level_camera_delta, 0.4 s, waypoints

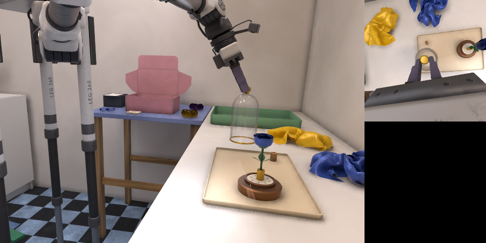R 174 52 709, 47 88 -5, -9 0 -100, 20. Camera 263, 1 21 98, 100 -3 0

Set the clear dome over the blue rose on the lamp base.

R496413372500500500480
